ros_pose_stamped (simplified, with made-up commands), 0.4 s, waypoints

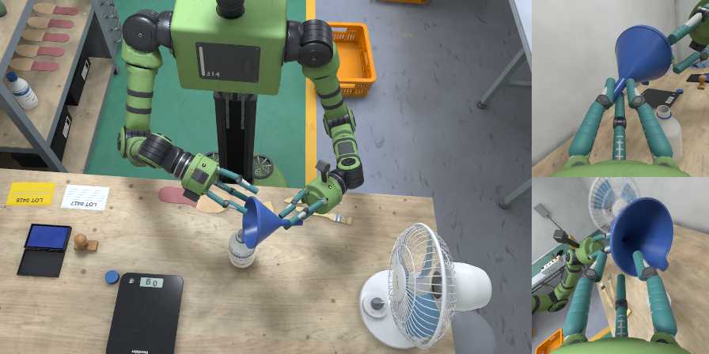R 482 72 316, 35 91 -22, 94 -33 13, 44. L 515 169 293, 69 -70 21, -73 -67 16, 20. Camera 891 82 1202, -47 3 -88, -5 100 6
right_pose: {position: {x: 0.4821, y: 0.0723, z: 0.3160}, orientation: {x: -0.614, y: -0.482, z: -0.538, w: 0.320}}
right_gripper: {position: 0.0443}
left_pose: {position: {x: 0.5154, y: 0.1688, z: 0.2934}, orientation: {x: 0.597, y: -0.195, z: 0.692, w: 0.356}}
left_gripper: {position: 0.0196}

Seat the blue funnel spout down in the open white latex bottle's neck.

right_pose: {position: {x: 0.4892, y: 0.0884, z: 0.3123}, orientation: {x: -0.613, y: -0.482, z: -0.538, w: 0.320}}
right_gripper: {position: 0.0364}
left_pose: {position: {x: 0.5152, y: 0.1685, z: 0.2935}, orientation: {x: 0.597, y: -0.195, z: 0.692, w: 0.357}}
left_gripper: {position: 0.0002}
